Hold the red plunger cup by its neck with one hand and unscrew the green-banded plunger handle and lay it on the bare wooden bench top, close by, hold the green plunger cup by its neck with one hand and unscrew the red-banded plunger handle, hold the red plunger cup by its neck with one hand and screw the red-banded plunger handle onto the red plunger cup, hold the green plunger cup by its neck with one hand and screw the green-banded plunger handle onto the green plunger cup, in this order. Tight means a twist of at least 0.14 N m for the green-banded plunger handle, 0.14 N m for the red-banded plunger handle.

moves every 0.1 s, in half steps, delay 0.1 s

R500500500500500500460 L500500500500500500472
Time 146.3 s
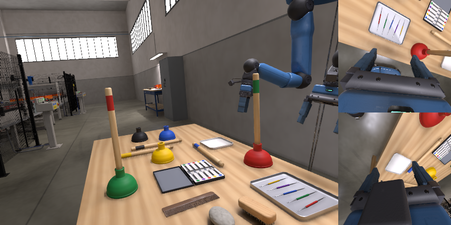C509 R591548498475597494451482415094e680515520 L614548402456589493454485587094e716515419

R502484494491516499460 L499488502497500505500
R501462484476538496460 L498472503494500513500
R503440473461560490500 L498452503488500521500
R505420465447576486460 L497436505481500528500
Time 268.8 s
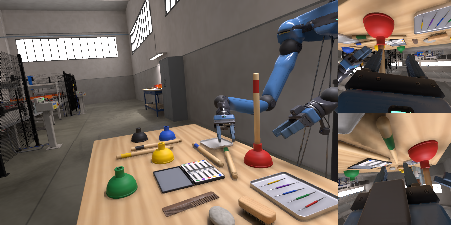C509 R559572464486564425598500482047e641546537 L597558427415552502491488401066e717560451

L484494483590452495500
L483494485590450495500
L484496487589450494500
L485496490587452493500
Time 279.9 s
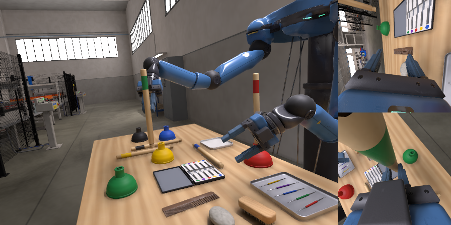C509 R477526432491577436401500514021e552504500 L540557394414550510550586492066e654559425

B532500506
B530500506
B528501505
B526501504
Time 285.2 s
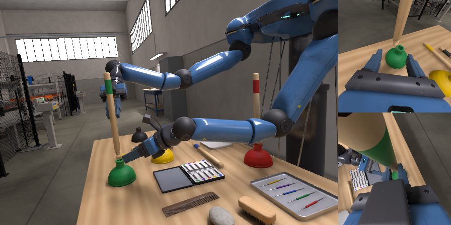C509 R447527425504577436400500493021e518499490 L459562420415542532535500594066e588543413

hold
R505498474500508500500 L516494484500498500500
R508498448500516500500 L531486468498494499500
R512498436500520500500 L548480450497490501500
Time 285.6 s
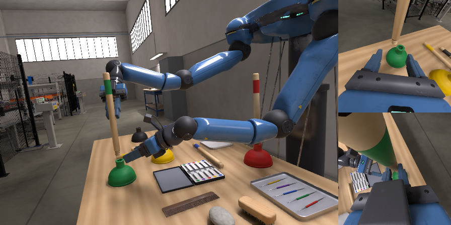C509 R448527422502577436400500498021e519500489 L461562418415543531534500594066e589544412

R510496442500520500500 L556476439499486502500
R506498466499512502500 L550478447502488501500
L537484462503492499500
R499500502 L517492482501496498500
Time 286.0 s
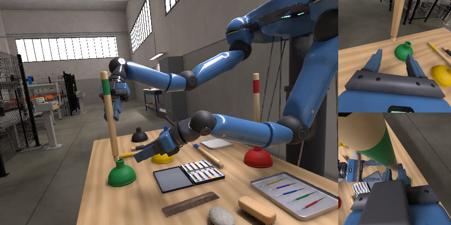C509 R450527411494577436400500509021e522502483 L472557406412542523526500597066e598550411

L503498495500498500500
hold
hold
hold
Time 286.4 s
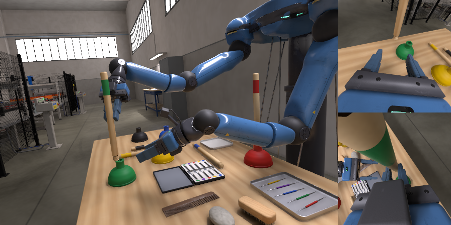C509 R449527412494576436400500509021e522502483 L473557405412542522525500597066e600550410

hold
hold
R502498501
hold
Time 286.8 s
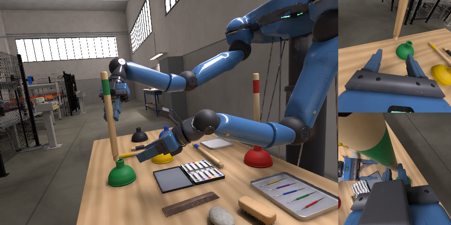C509 R449527412494577436400500509021e522502483 L473557405412542522525500597066e600550410

hold
B500500499
B499503489
B497509472
B496513460
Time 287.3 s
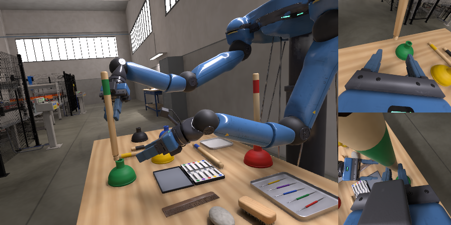C509 R449527413493577436400500510021e523503484 L472557406412542523526500597066e600550411

B496513459
R503496499 B497510469
hold
hold
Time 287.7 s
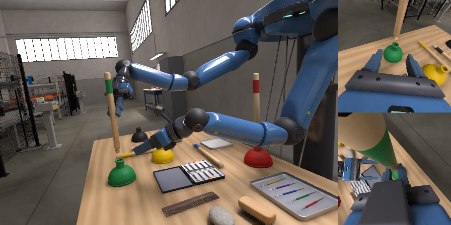C509 R447526431486576437402500521021e527503493 L469556421416542533536500593066e596550411

hold
hold
hold
hold
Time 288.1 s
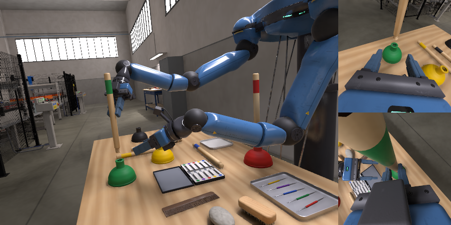C509 R446527432486577437402500521021e527503493 L469557422416542533537500593066e596550411

hold
L500498500
hold
hold
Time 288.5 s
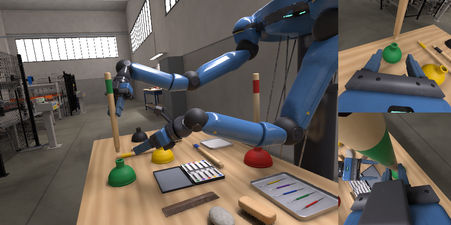C509 R446526431486577437402500521021e528503493 L469556422416542533537500593066e596550411

R499498502 L478510509
R499498502 L455522518
R499500502500502500500 L446526522
L452524521
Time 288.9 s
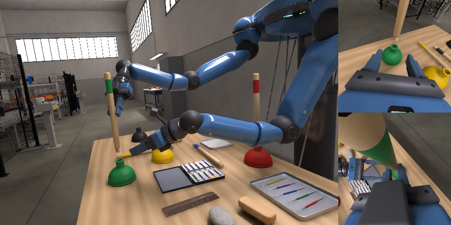C509 R446526432486577437402500521021e527502493 L464559424416542534537500593066e592548411

R499500502 L471514513
L491504504
hold
R503496499
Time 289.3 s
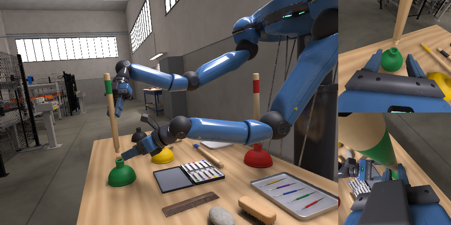C509 R445527432486577437402500522021e527503493 L457563427416542533537500593066e586545412

hold
hold
hold
hold
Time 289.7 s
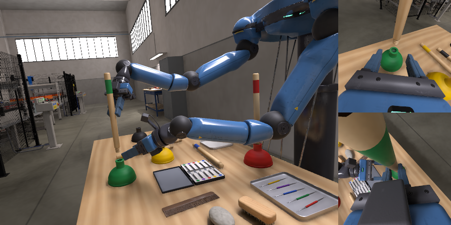C509 R446527432486577437402500522021e527502493 L457562426416542533537500593066e586545412

R502514501 L484508505
R503528499 L465516512500500500478
R502534501 L450524520497500501500
R500528500 L446528522
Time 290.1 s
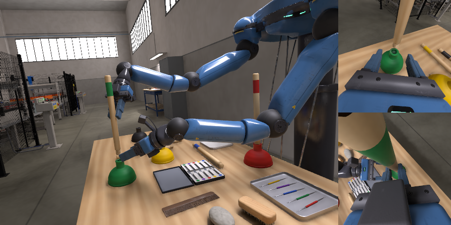C509 R446530432486577437402500522021e528504493 L453564428416542533537500593066e582542413

R500522500 L454524520500500500500
R502514501 L467516513
R502508501 L486506506501500498500
R502506501 L496500503
